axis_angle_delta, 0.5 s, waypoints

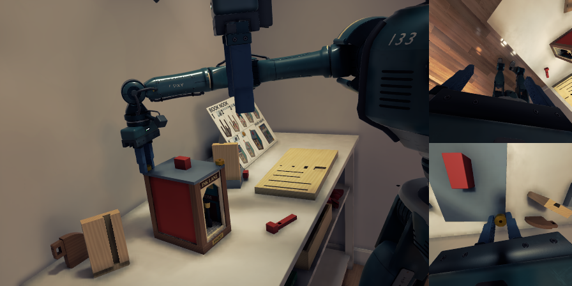R 638 -271 222, -1 0 -100, 42 91 0, 24. L 403 205 470, 0 0 -100, 0 -100 0, 110. Base. Camera 437 653 540, 1 -96 -28, -99 2 -11

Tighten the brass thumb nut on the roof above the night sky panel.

right position: 0.0 -0.1 0.0; rotation: -0.01 0.00 -1.00 69.3; gripper: 0.0
left position: 0.0 0.0 0.0
base: 0.0 0.0 0.0
